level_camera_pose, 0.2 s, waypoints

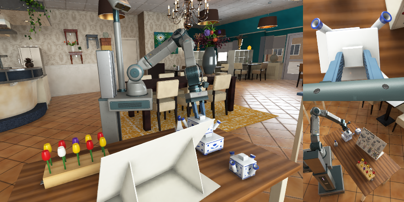R 237 290 817, 13 95 -29, -90 -1 -43, 34. Base. Camera 487, -1 24 97, 100 4 0
R559573454513595471410499457034 B500500500

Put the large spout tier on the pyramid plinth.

R567574458514595471409500458025
